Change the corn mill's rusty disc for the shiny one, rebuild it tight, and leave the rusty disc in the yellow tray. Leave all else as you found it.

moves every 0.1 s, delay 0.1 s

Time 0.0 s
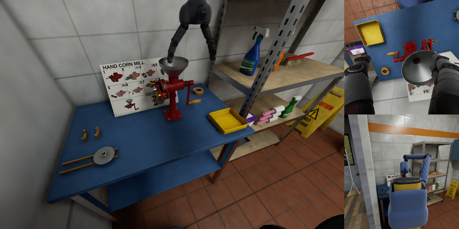C542 R522541388500600500400500492152t500408677i515590678m485590678e611456324 E495542

R499499499
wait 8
R497496498t500501500i500499500m500499500
R486487494500502503500t500509500i500491500m500491500e496490491
R473475491500504507500t500512500i500488500m500488500e492478479
R461461487500506510500t500511499i500489499m500489499e489471471
R454452485498508513500t500508499i500490499m500490499e495481478
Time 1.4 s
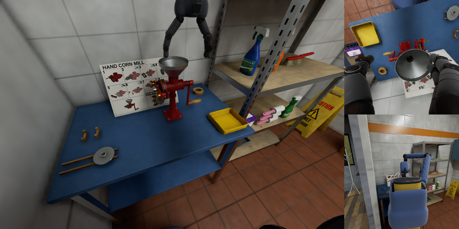C542 R511532385492600500400492498136t500420677i515578678m485578678e607448316 E495542

R452448483497507515500t500507500i500489500m500489500e503496492
R455448482496506516500t500506500i500488500m500488500e509506502
R457447479495505515500t500506500i500488500m500488500e509508505
R458446475494503515500t500507500i500488500m500488500e508508506
R460445470494502514500t500508500i500488500m500488500
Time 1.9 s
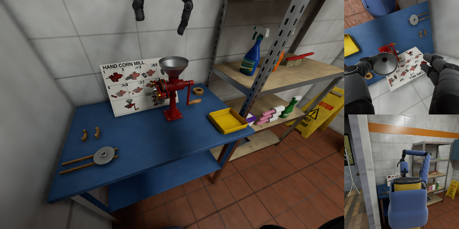C542 R487505374467594496406468509109t500430677i515561678m485561678e607446314 E495542

R463445466494501513500t500508500i500495500m500495500
R466445464493499513500t500509500i500495500m500495500
R469446462493497512500t500509500i500497500m500497500
R473446460493496511500t500505500i500499500m500499500e504508509
R475445455493494511500t500503500i500495500m500495500e504508508
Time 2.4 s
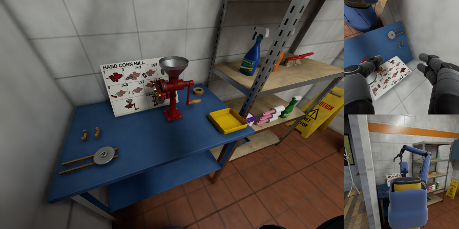C542 R470476355449585485414450512088t500442677i515553678m485553678e607449317 E495542

R480446452494493511500i500499500m500499500
R484448452495492510500t500504500
R488449450495490510500t500505500i500497500m500497500
R490451447495488510500t500512499i500491499m500491499
R495452445496487509500t500501500i500501500m500501500
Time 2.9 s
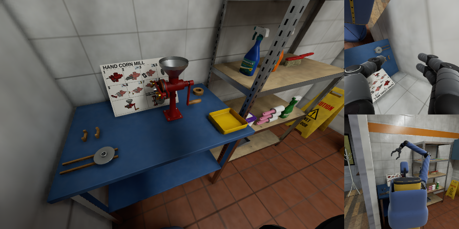C542 R463449329439573470422437504078t500448677i515549678m485549678e607451321 E495542

R500453444497486509500e500509511
R504455442499485509500
R509457441500483510500
R513460441501482510500
R517462441501481510500
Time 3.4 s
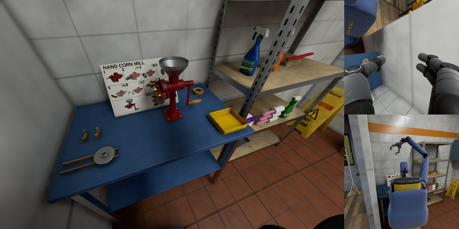C542 R465428302439565455433427486082t500447677i515552678m485552678e605453324 E495542

R522465441502481510500
R526467441502480510500
R531469441503478510500
R534472444503477510500
R540475447503477511500
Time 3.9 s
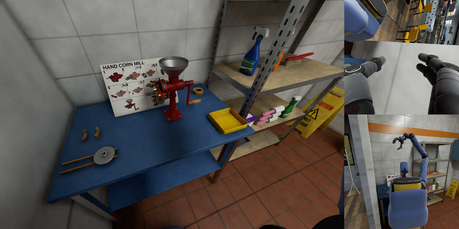C542 R479411271447559439456419461083t500447677i515552678m485552678e601456329 E495542

R545478451502476511500
R552481455503475512500e482522528
R556484460503475513500
R563488466503475514500
R565492473504474514500
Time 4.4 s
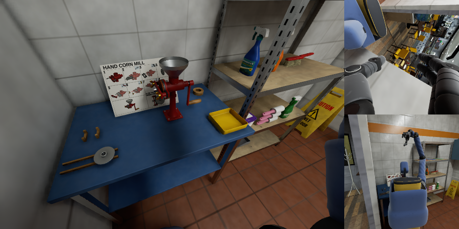C542 R510401245465554423499418443083t500447677i515552678m485552678e591465342 E495542

R567496481504474515500
R568500486504475516500
R570505494503475518500
R571509500503476518500
R569514507503477519500
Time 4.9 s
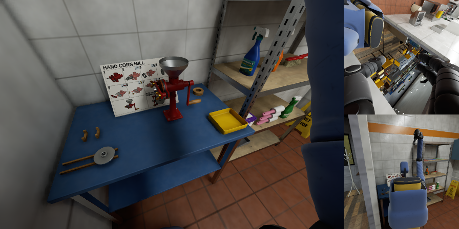C542 R548402239483553417548431446083t500447677i515552678m485552678e578477354 E495542

R565517510503478519500
R552516511502482516500
R537513509502487512500
R519507504501493506500
R506502500
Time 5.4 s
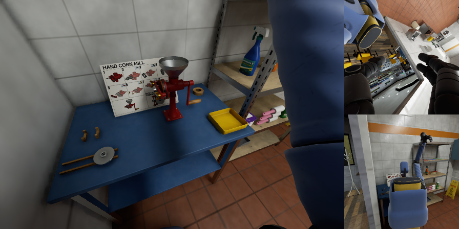C542 R572410244490552415576449460083t500447677i515552678m485552678e569486360 E495542

hold
hold
hold
hold
R499499498
R498498497
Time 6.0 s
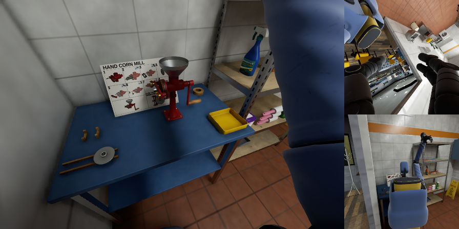C542 R572410244491552415576449461083t500447677i515552678m485552678e567486360 E495542

hold
hold
hold
hold
B498499503
B495499509
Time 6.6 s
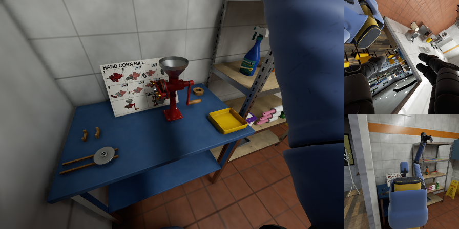C542 R572409244491552415576449461083t500447677i515552678m485552678e567486360 E495542

B492498516
B489496522
B485495529
B482494535
B479493541
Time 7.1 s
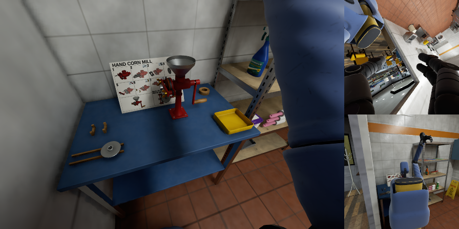C542 R572409244491552415576449461083t500447677i515552678m485552678e567486360 E495542

B476492547
B474491552
B471489557
B468488563
B466488568
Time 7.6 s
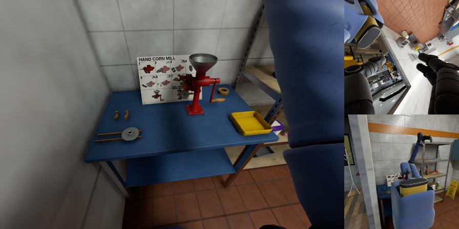C542 R572409244491552415576449461083t500447677i515552678m485552678e568486360 E495542

B464487571
B462486575
B461485578
B459484581
B458484583
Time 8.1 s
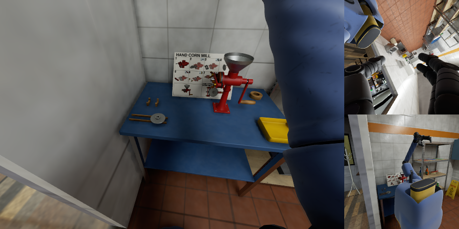C542 R572409244491552415576449461083t500447677i515552678m485552678e564486360 E495542

B457484584
B456484587
B457483587
B456483587
B456483587
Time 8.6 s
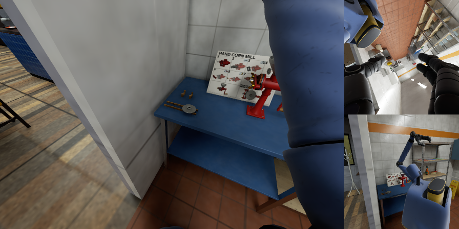C542 R572409244491552415576449461083t500447677i515552678m485552678e564486360 E495542

B457484585
B457484585
B458484583
B459484581
B461485577
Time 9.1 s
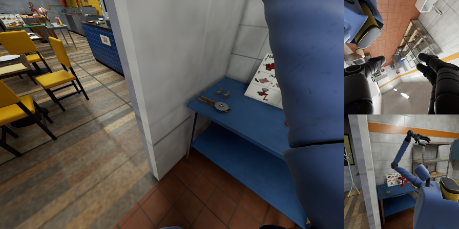C542 R572409244491552415576449461083t500447677i515552678m485552678e564486360 E495542

B462486575
B464487571
B467488566
B469488562
B471489557
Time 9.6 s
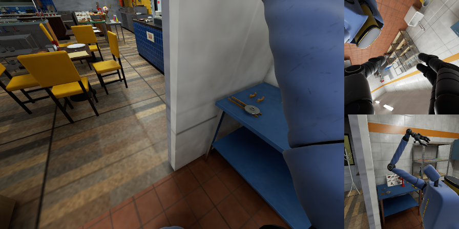C542 R572409244491552415576449461083t500447677i515552678m485552678e565486360 E495542

B473491552
B476492547
B480493540
B483494534
B485495528
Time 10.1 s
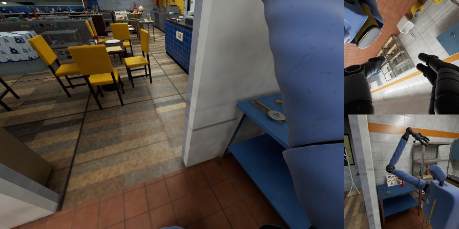C542 R572409244491552415576449461083t500447677i515552678m485552678e566486361 E495542

B488496522
B492497515
B496499508
hold
hold
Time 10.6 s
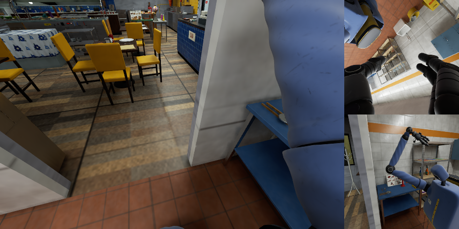C542 R572409244491552415576449461083t500447677i515552678m485552678e567486361 E495542

hold
hold
E499500
E487497
E462491
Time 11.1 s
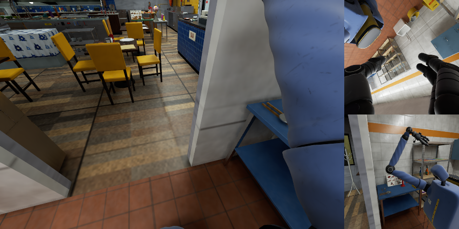C542 R572409244491552415576449461083t500447677i515552678m485552678e567486360 E495542

E429483
E396476
E371470
E354466
E349464
